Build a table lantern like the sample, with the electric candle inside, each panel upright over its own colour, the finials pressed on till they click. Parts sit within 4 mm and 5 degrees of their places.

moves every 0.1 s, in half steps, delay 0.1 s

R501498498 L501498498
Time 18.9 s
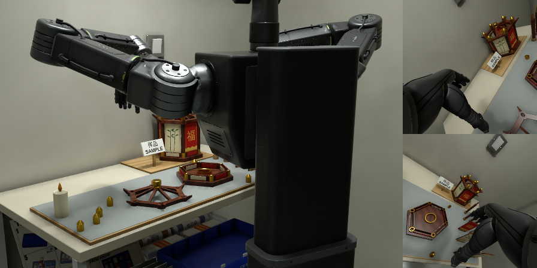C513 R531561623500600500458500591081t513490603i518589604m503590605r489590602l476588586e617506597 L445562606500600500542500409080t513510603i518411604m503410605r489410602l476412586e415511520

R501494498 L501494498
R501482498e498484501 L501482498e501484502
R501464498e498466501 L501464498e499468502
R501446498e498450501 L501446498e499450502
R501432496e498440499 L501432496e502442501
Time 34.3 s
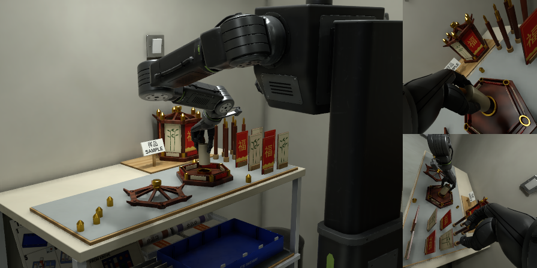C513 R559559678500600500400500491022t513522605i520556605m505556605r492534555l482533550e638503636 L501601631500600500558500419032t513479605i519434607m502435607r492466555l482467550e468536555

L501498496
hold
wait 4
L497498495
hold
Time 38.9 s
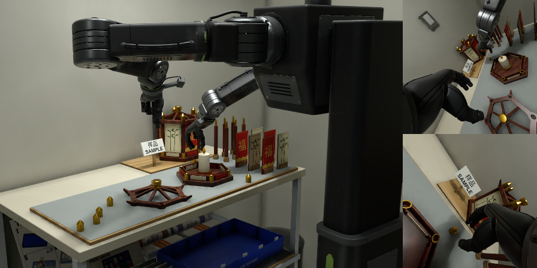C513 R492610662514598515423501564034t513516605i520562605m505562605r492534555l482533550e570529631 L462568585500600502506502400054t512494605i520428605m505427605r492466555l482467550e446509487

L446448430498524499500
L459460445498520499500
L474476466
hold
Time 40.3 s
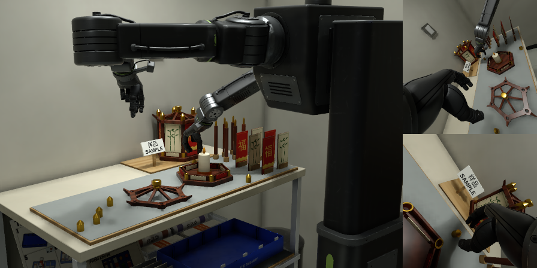C513 R492611662513598516423500564034t513516605i520562605m505562605r492534555l482533550e569530630 L452559573501600500491500400054t512494605i520428605m505427605r492466555l482467550e450509475

hold
R499516504
R497532510
R499548512
R501550511e475538469
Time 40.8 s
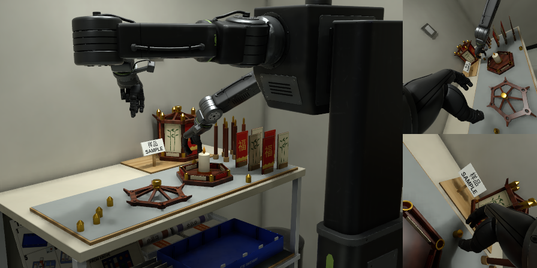C513 R491615663513598516423500564034t513516605i520562605m505562605r492534555l482533550e567533628 L452559573500600500491500400054t512494605i520428605m505427605r492466555l482467550e450509475

R506550508e477536471
R507544506
R507530504
hold
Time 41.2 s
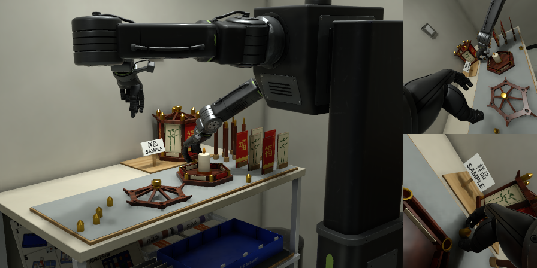C513 R491623664513598516423500564034t513516605i520562605m505562605r492534555l482533550e564538624 L452559573500600500491500400054t512494605i520428605m505427605r492466555l482467550e450509475

hold
R504500499
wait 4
R504498499
hold
hold
Rt500504500i498498500m499498500
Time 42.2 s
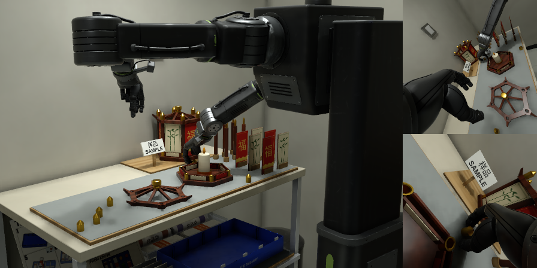C513 R492624665513598516423500564034t513516605i520562605m505562605r492534555l482533550e564539624 L452559573501600500491500400054t512494605i520428605m505427605r492466555l482467550e450509475

hold
Rt500505500
Rt500505500i500498500m499498500
Rt500505500
Rt501505500i500498500m499498500
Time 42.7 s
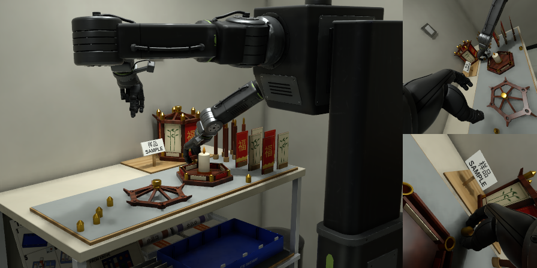C513 R492624665513598516423500564024t513523605i518559605m504559605r492534555l482533550e564539624 L452559573501600500491500400054t512494605i520428605m505427605r492466555l482467550e450509475

Rt501505500i500498500m500498500
Rt501505500
Rt501504500i500498501m500498501
Ri500498500m500498500
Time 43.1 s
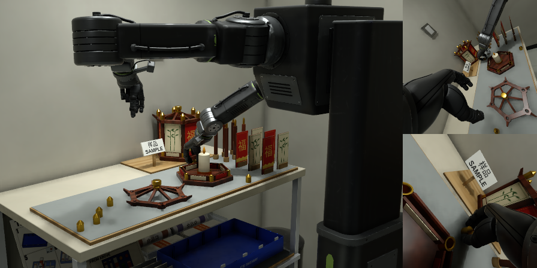C513 R492624665513598516423500564016t514529605i518557605m504557605r492534555l482533550e564539624 L452559573501600500491500400054t512494605i520428605m505427605r492466555l482467550e450509475

Rt500501500i500498500m500497500
Ri500497500
Rt499502499i500498500
Rt499501499
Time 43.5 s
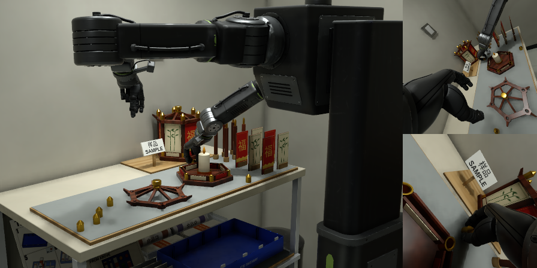C513 R491624665513598516423500564014t514529605i518556606m504555605r492534555l482533550e564539624 L452559573501600500491500400054t512494605i520428605m505427605r492466555l482467550e450509475

R505490497i499497500
R503476495t499503499
R516470500500504500500t499505499i499497499
R537474510500512500500t500506499
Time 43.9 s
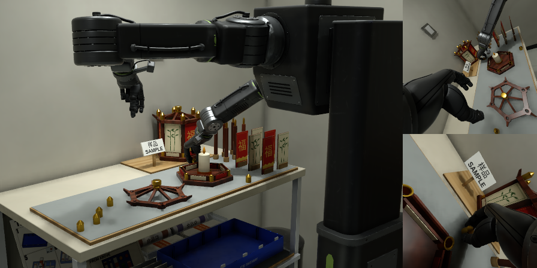C513 R492621664513598516423500564013t512529604i517555606m504555605r492534555l482533550e566537626 L452559573501600500491500400054t512494605i520428605m505427605r492466555l482467550e450509475

R565484519500524500500t500506499i500499499
R587492530500532500500
R589496530500534500500e551486532
R574502526500532500500
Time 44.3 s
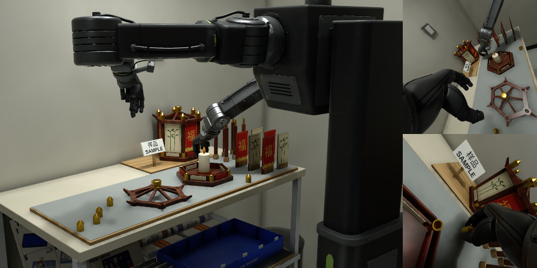C513 R503619668515598514434500575013t512531604i517557605m503555606r492534555l482533550e574534632 L452559573501600500491500400054t512494605i520428605m505427605r492466555l482467550e450509475

R554506516500524500500
R538510512
R529514508
R521520506
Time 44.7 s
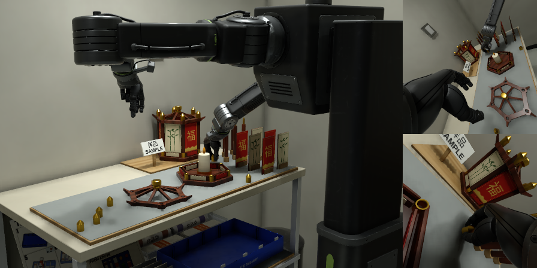C513 R511621671517598512442500581013t512531604i517557605m503556606r492534555l482533550e578534633 L452559573501600500491500400054t512494605i520428605m505427605r492466555l482467550e450509475

R516518502
hold
R504504499
hold
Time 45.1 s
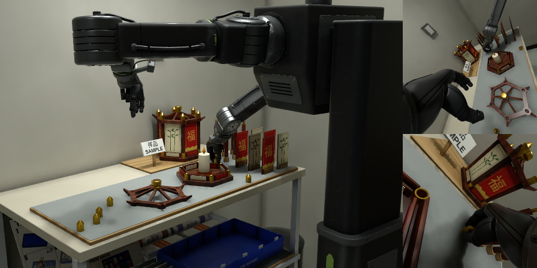C513 R512623671517598512442500581013t512531604i517557605m503556606r492534555l482533550e579535633 L452559573500600500491500400054t512494605i520428605m505427605r492466555l482467550e450509475

hold
hold
Rt499499500i500498500
Rt500499500i500499500m500499500
Ri500501500m500501500
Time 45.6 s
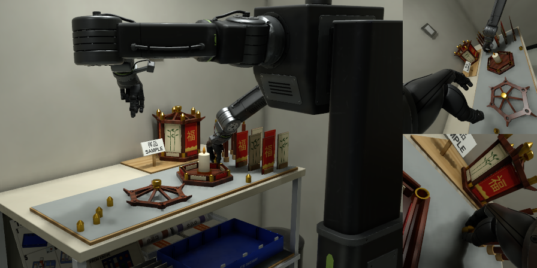C513 R512623671517598512442500581014t512530604i517556606m503555606r492534555l482533550e579536633 L452559573501600500491500400054t512494605i520428605m505427605r492466555l482467550e450509475

R502496499i500502500m500502500
R501480498t500499500i500503500m500503500
R497458495t500498500i500503500m500503500
R495434495498498501500t500491500i500506500m500505500
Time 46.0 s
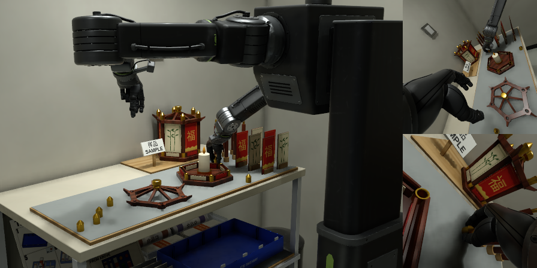C513 R512621671517598512442500581018t512529604i517559606m503558606r492534555l482533550e579534634 L452559573501600500491500400054t512494605i520428605m505427605r492466555l482467550e450509475

R495414495497496503500t500488500i501507500m501507500e518442526
R499394498494494507500i502504500m501504500e535428530
R505378497494492509500t501494500i502500500m501501500e548418531
R518368496491490512500i501497500e566416532
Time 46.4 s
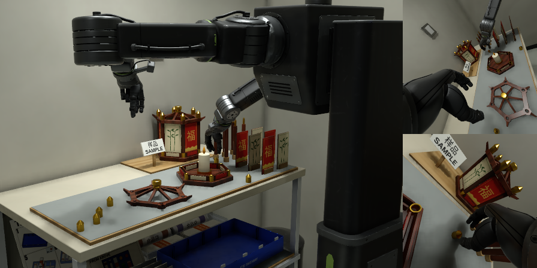C513 R511608670514598511440500580034t512518605i519565606m504564606r492534555l482533550e585524638 L452559573501600500491500400054t512494605i520428605m505427605r492466555l482467550e450509475

R537370493489488511500
R567390489486486513500m501499500
R595416484486486513500i501500500
R613448479486486513500
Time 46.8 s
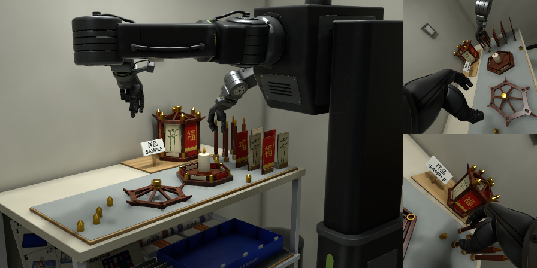C513 R517589669507600506435500576034t513516605i519562606m505563606r492534555l482533550e601512643 L452559573501600500491500400054t512494605i520428605m505427605r492466555l482467550e450509475

R616474477487488511500
R598496481490492508500e606492491
R574508485e571498490
R544510491498498501500
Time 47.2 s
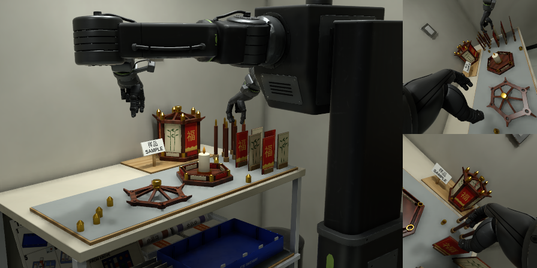C513 R534584666501600501430500572034t513516605i520563606m506562606r492534555l482533550e620510642 L453559573500600500491500400054t512494605i520428605m505427605r492466555l482467550e450509475

hold
hold
hold
hold
